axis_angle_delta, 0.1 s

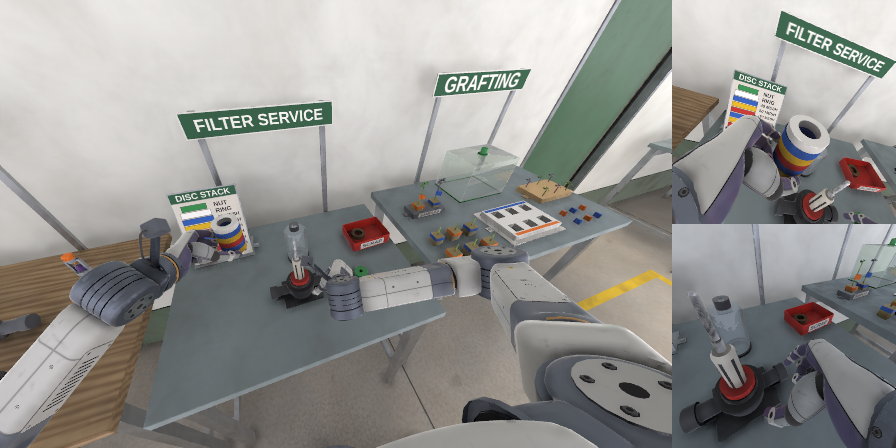R 512 -126 91, 41 37 -83, 67 -74 0, 47, tips 15 4 124, 15 89 125, 6 43 74, -10 40 66, -21 39 59. L 558 81 264, 27 -77 -57, -94 -33 0, 29, tips 14 -15 124, 16 -78 126, 5 -40 64, -10 -42 57, -22 -41 51. Base. Camera 129 -28 648, 71 -26 -65, -34 -94 0

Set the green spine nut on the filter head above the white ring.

right position: 0.6 -4.5 0.1; rotation: -0.51 0.54 0.67 9.1; gripper: 4.7; thumb: 0.0 -0.1 0.0; index: 0.0 0.1 0.0; middle: 0.0 0.1 -0.1; ring: 0.0 0.0 0.0; little: 0.0 0.0 0.0
left position: 0.0 -4.4 -0.2; rotation: 0.78 0.40 0.48 0.1; gripper: 1.4; thumb: 0.2 -2.3 -0.5; index: 0.2 2.5 -0.5; middle: 0.0 0.0 0.0; ring: 0.0 0.0 0.0; little: 0.0 0.0 0.0
base: 0.0 0.0 0.0
